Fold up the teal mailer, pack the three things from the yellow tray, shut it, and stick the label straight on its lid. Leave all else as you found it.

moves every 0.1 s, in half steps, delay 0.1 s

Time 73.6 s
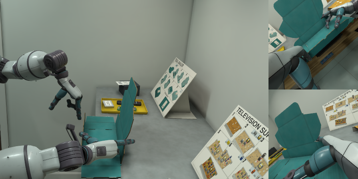C519 R487647502496552585599488512119t583465630i542667631m506562651e357640411 L433639560476597501403476504084t521514652i522373654m508446593e327609619

L562504512
L572502494
L569502484
L562502468i499495498
L551502453i499494498
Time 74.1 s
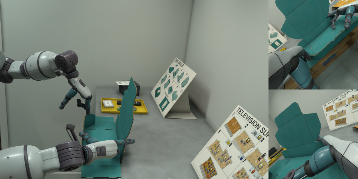C519 R488647502496551586599488512119t583465630i542667630m506561651e357640411 L447639561475597501403475504084t521514652i522374654m508446593e340611613

L534502440i500494498
L517504434i500494498
L499504435
L485504442i501498499
L486504463i501500500
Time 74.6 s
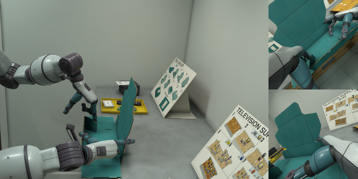C519 R488647502496551586599488512119t583465630i542668630m506561651e357640411 L451638546475597501403475504087t521514652i521367652m508446593e348616605

L497504485
L504504498i501499499
hold
hold
hold
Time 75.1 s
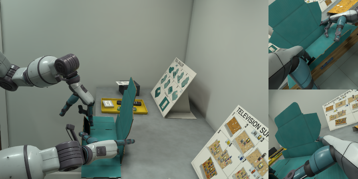C519 R488647502496551586599488512119t583465630i542668630m506562651e357640411 L450638542475597501403475504084t521514652i522373654m508446593e348616604

Li500495498
hold
L503504503i500494498
hold
Li500495498
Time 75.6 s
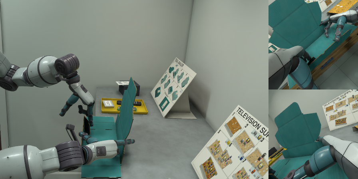C519 R488647502496551586599488512119t583465630i542668630m506562651e357640411 L450638543475597501403475504085t521514652i522370653m508446593e348616604

hold
hold
Li499499499
L506504505i499499499
L521504535
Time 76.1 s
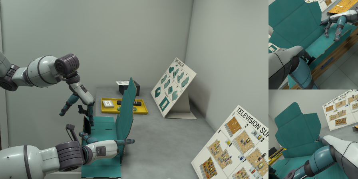C519 R488647502496551586599488512119t583465630i542668630m506562651e357640411 L450638542475597501403475504085t521514652i522370653m508446593e348616604

L536504570
L535502593496496499500
L523504596491490498500i500497499e468476543
L516504588485484493500i500497499
L518502579479478491500
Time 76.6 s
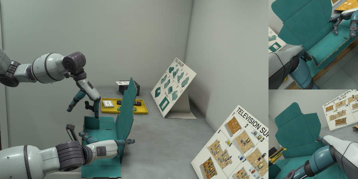C519 R488647502496551586599488512119t583465630i542668630m506561651e357640411 L455638561476597496403476501084t521514652i521373654m508446593e343611613

L533506568475476490500
L551508557473476489500
L576514543472478490500
L591518530471482492500
L596518511472490493500
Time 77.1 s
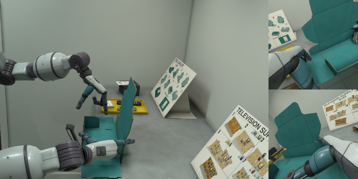C519 R487647502496552586599488512119t583465630i542668630m506562651e357640411 L468639574488595470402483486084t521514652i521372653m508446593e342613610

L584520491478496495500
L544514468487500500500
L499506453495504506500
L468496451499508514500
L455488451501512518500i506506503
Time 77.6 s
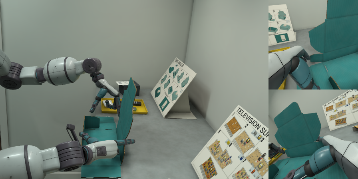C519 R488647502496552586599488512119t583465630i542667631m506561651e357640411 L478641571489590457403481484090t521514652i517362648m508446593e349614606

L459486446505516525500i507513506
Rt478497507m500505500 L466484434509520530500i508517508
Rt475494506m500509501 L482484439520516526500i502503501
Rm501509501 L489490437529508518500i499495498
Rt477497507m501512505 L498498429531504512500i498492497
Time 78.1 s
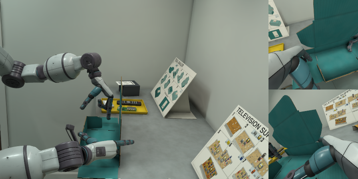C519 R487647502495551586599490512119t583462628i541668630m507560647e357640412 L469636559469590468407464488081t521514652i524379655m508446593e358611605

Rm500514507 L511500426529504508500
Rt478499509m499512507 L528506430519504505500
L541510443507502503500
L532510467
L516508487
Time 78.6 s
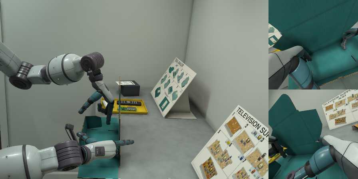C519 R486647502495552585599490512119t582461627i542668630m507563648e356640412 L473636543464592484409462483083t521514652i522376654m508446593e371610596

hold
hold
hold
hold
L507508501
hold
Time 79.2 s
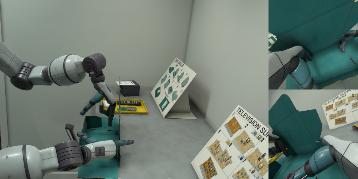C519 R486647502495552585599490512119t582462627i542668630m507562648e357640412 L473636542465592484409462483083t521514652i522376654m508446593e371610596

L507508501
hold
hold
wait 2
L488504537496500499500t500491502i499503500
L474502574491500498500t500488502i499507500
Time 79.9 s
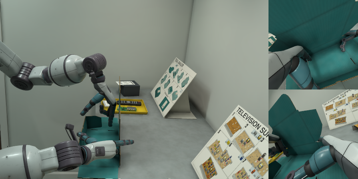C519 R486647502495552585599490512119t582462627i542668630m507562648e357640412 L472636544465592483409462484081t521513652i522377655m508446593e369611597

L471504593491500492500t500486501i499509500
L480504579494502488500t500488500i500507499
L482506557508504484500t500489500i500507499
L478504539519506480500t500490500i500508500
L468506536523508475500t500489500i500510500
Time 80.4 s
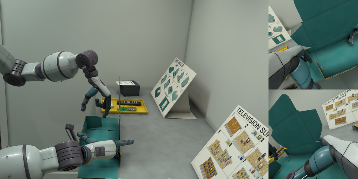C519 R486647502495552585599490512119t582462627i542668630m507562648e357640412 L465636562476596486404475486054t521493653i521391655m508446593e352610609

L460510540520508472500t500495500i500504500
L450520539514510473500t500494500i501507500m500500499
L438528535511512473500t500501500i500501500m500499500
L425538526507512475500t500498500i500504500m500500501
L412548519503512477500t500495500i500506500m501500500e352472542
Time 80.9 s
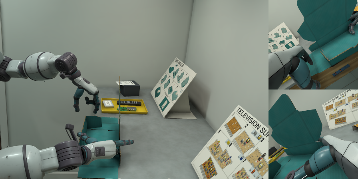C519 R486647502495552585599490512119t582462627i542668630m507562648e357640412 L451640572500600501400501493044t521486653i521398655m508445593e324608620

L405554516499512479500t501482498i502518498m500500497
L405556516499514479500t500499500i500501500m500500499
L412562516499512479500t500503500i499495500m500500501
L426570518498510480500m500500502
L448586522497506482500
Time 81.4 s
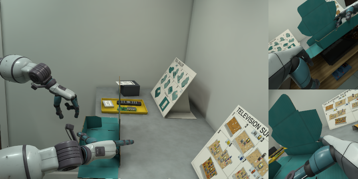C519 R486647502495552585599490512119t582462628i542668630m507563648e357640412 L428653576520598500402520503038t521482653i521402655m509446593e289598627

L467600528498502483500i500499500
L477610528498500483500
L481604526500498484500
L489570517
hold
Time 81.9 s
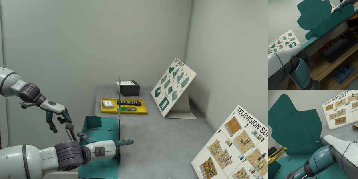C519 R486647502495552585599490512119t582462628i542668630m507563648e357640412 L421676582533594499406533504040t521483653i521401655m509445593e274603616

L506506502500500500500
hold
hold
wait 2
L506502499
hold
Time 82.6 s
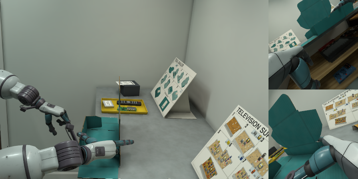C519 R486647502495552585599490512119t582462628i542668630m507563648e357640412 L422676582533594499406533504040t521483653i521401655m509445593e274603616

L506502502
L506502502
hold
hold
L523464493502502507500t500503500i500497500
L543422486501506514500t500507500i500493500
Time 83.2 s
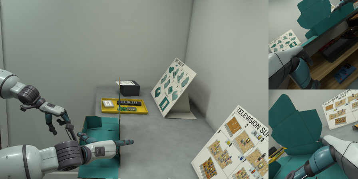C519 R486647502495552585599490512119t582462628i542668630m507563648e357640412 L422676582533594499406533504040t521483653i521401655m509445593e275602618

L557398484501508518500t500510500i500490500
L555406486499508520500t500511500i500489500
L561418488497504523500t500511500i500489500e594480540
L572432491493498525500t500511500i500489500e605502520
L585446494487492528500t500512500i500489500
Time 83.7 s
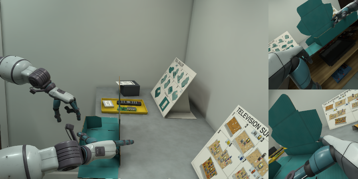C519 R486647502495552585599490512119t582462628i542668630m507563648e357640412 L434652578518598497402518508062t521498653i521386655m509445593e299595631

L592456500485488531500t500511500i500490499
L600456501484488533500t500510499i501491498
L600460501484488533500
L604470502481488526500
L608486503478486518500
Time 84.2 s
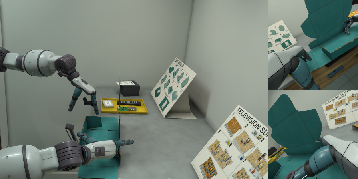C519 R486647502495552585599490512119t582462628i542668630m507563648e357640412 L456640577492598484400492498083t521513652i522373654m509445593e332600627

L611502505474486510500t500501500
L613514507472486503500
L599518493474490500500
L578518473481496498500
L537514455488500498500
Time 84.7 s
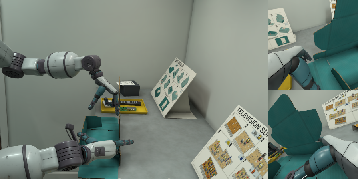C519 R486647502495552585599490512119t582462628i542668630m507563648e357640412 L481640575488591461402483491085t521514652i522372653m509445593e353604616

L492512447496502502500
L460506457500504510500
L450500472502506517500
L458496479505510525500
L467494471512510530500
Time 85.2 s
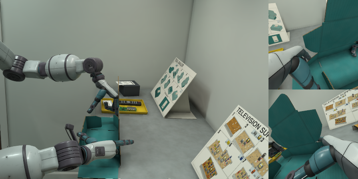C519 R486647502495552585599490512119t582462628i542668630m507563648e357640411 L475640565480589459403476495085t521514652i522371653m509445593e353605615

L477496455523508526500
L482500439531504515500
L494502428534502509500
L506502425531502507500
L524502429519502505500i500499500
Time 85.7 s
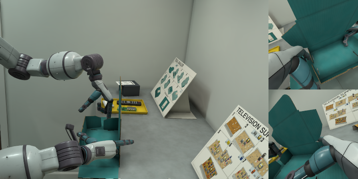C519 R486647502495552585599490512119t582462628i542668630m507563648e357640411 L469638552465592480408463491085t521514652i521371653m509445593e365603610

L539502436509502502500
L534504458
L519504482502500501500i501499500
Li501499500
hold
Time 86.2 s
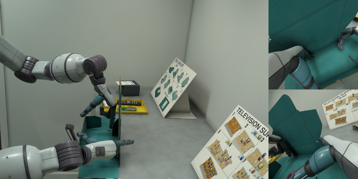C519 R486647502495552585599490512119t582462627i542668630m507563648e357640411 L473638541464592487408462489086t521514652i521370653m509445593e373603603

hold
L507504501
hold
L500506516497500500500t500495501i500503501
L485508550493500499500t500492502i500506502e461492538
L479506580490500497500t500489502i500509502
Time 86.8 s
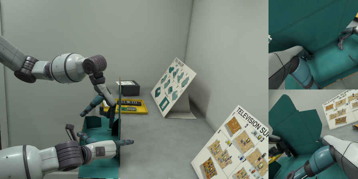C519 R486647502495552586599490512119t582462628i542668630m507563648e357640412 L472638545464592485408462490081t521510653i522373654m509445593e370603606

L487500590491502492500t500489501i500510501
L495498576497504487500t500491500i500510500
L497492554511504480500i499510500
L490492541520504475500i500510499
L476500540521506474500t500500498i500511500
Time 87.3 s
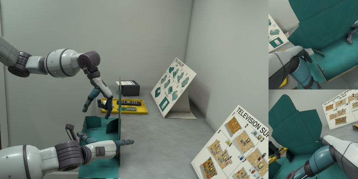C519 R486647502495552585599490512119t582462628i542668630m507563648e357640411 L468636562477597489403476492059t522497654i521390655m509445593e355600618

L465508543517510473500t500496499i500510500
L452520543513512472500t500492500i500505500
L439530538507512472500t500490500i500504500
L422542529503512474500t500494500i500501500
L411550523499514476500t500495500i500508500m500500499
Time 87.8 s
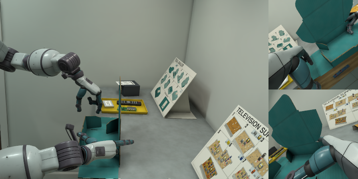C519 R486647502495552585599490512119t582462628i542668630m507563648e357640411 L455640573502600500400502500045t522488653i522400655m509445593e328597630

L407554522498514477500t500501500i500501500m500501500
L409556524498512480500t500498500m500501500e370450533
L417562523498510480500t500496500m500500501e383452524
L433574523498508480500e401470507
L454592525497504482500
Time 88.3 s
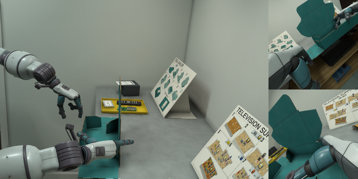C519 R486647502495552585599490512119t582462628i542668630m507563648e357640411 L433654578521598499403521510040t522484653i522401655m509446593e297587637

L475606528497502485500
L483610530498500483500
L485594524499500486500
L490556515
L502520507500498497500
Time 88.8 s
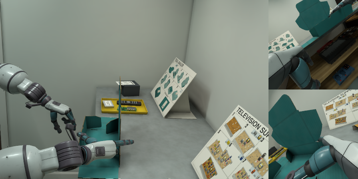C519 R486647502495552585599490512119t582462628i542668630m507563648e357640411 L427676584533594496406533511039t522483653i522401655m509446593e284595628

hold
hold
hold
R507540503
R512540504
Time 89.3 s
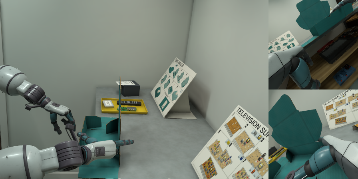C519 R487647502495552585599490512119t582462627i542668630m507562648e357640412 L427676584534594497406534510039t522483653i522401655m509446593e284596627

R512540504
R512540504
hold
hold
hold
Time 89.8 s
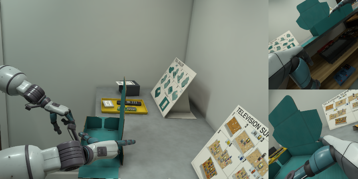C519 R488647502495552585599490512119t583462627i542669629m507560647e358640412 L427676584534594497406534510039t522483653i522401655m509446593e284596627

hold
hold
Li506483500
Li506484500
Li507483499
Li507483497
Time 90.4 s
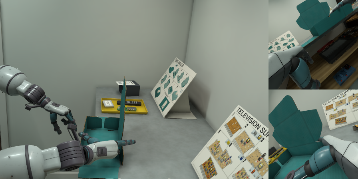C519 R488647502495552585599490512119t583462627i542669629m507560647e358640412 L427676584534594497406534510047t522483653i527386655m509446593e284596627

Li506483497
Li504483496
Li502484494
Li501484493
Li501484492
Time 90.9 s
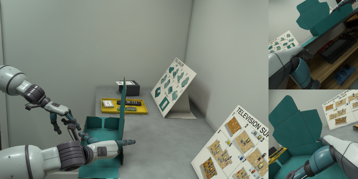C519 R488647502495552585599490512119t583462627i542669629m507560647e358640412 L427676584534594497406534510059t522483653i534361649m509446593e284596627

Li501485491
Li501487492
Li501489492
L510504500i501490492
L530506501
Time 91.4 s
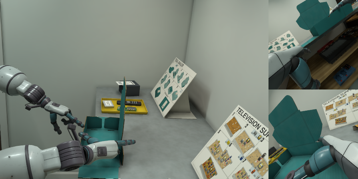C519 R488647502495552585599490512119t583462627i542669629m507560647e358640412 L427676584534594497406534510070t522483653i535339636m509446593e284596627

L552506503
L555496506i501494495
L541482507i501494495
Rt476500510m499504504 L522464505499500502500i501494495
Rt474501511m498506505 L512450502497502503500i501495495
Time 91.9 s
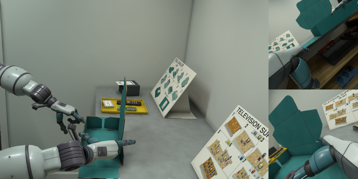C519 R488647502495552585599490512119t583462627i542669629m507560647e359640412 L436673585534594497406534510073t522483653i536333631m509446593e292596629

Rt475503512m498507505 L507442501496504505500i500495494
Rm497511507 L508440496493506505500
Rt479503511m498514508 L506444489493508505500i499494494
Rt481503511m499515508 L508444484493508505500i499494494
L510446475493510505500
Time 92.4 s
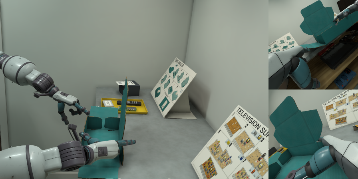C519 R488647502495551586599490512119t582463628i541668630m506559648e359640412 L436658584530595492406531513074t522483653i536330628m509446593e296583639

L513450472493510505500i501495494
L512454466495508506500i503495494
L515458463495506506500i505495494
L521460458497506507500i507495494e536492509
L527464457498504509500i506496494e543500504
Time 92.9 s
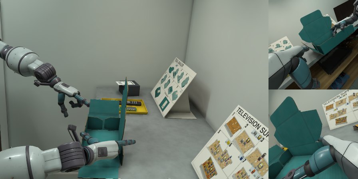C519 R488647502494551586599490513119t583467631i542668630m506560648e359640411 L438645575525596486405527517077t522483653i537324622m509446593e303578643

L535470464499502507500i504496494
L544476471i500495494
L555486483500500503500i497495494
L563492492502498501500i493495493
L568498496502498501500i492500499
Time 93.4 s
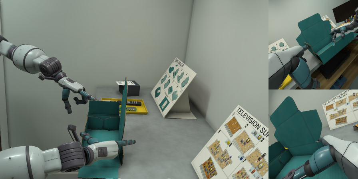C519 R488647502494551586599490513119t583467631i542668630m506560648e359639411 L447638567521597486404524518080t522483653i538319615m509446593e315583640

L569498497502498501500i494504504
L570498500503498500500i498511513
L564498498503498500500i505511512
L542500498i511510511
Li511509509
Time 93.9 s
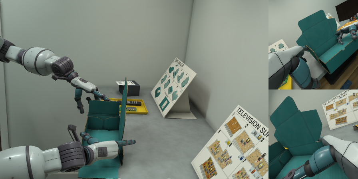C519 R488647502494551586599490513119t583467631i542668630m506560648e359639411 L463636566521597487404523516075t522483653i534329627m509446593e328589636

Li511504504
L506506499i506498498
Li500491491
Li490493494
Li479537523
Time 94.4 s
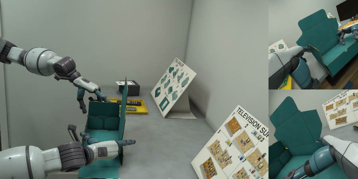C519 R488647502494551586599490513119t583467631i542668630m506560648e359640411 L463636566522597488404523516075t522483653i543328626m509446593e328589635

Li481555530
hold
Li497527507
L514498496500504503500i499514501
L527486483500510503500i500511500
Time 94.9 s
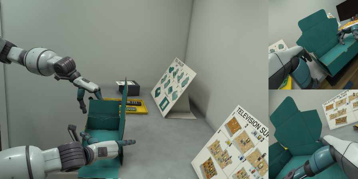C519 R488647502494551586599490513119t583467631i542668630m506560648e359640411 L463636566522597488404523517048t522483653i521384655m509446593e328589636

L538474472501518506500i500510500
L544472468501522506500i500510500
L545476470502524504500t500498500i500501500m500500499
L547486474500530503500t500486499i501510500m500500497
L547496474500536497500t501475496i502521498m500501496
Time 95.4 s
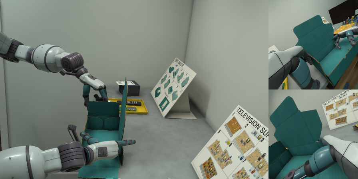C519 R488647502494551586599490513119t583466631i542668630m506560648e359639411 L471629559516598486408520533040t522482653i521398655m509446593e343585635

L546508475498536490500t501474495i503526496m500501496
L540524473496536486500t500512501i500493500m500500502
L534536474495534483500t499522503i498481502
L533544475495530483500i497474503
L530552476497528485500i499483500e522520479
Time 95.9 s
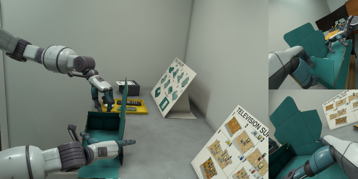C519 R488647502494551586599490513119t583466631i542668630m506560648e359639411 L480631552522595479425530559033t522479653i521404655m509446592e351585632

L525546482498520490500i500490499
Li500496499
L508516496500502500500t501493500i501497500
Lt502483499i501511501m500500498
Lt503472496i503524499m500501496
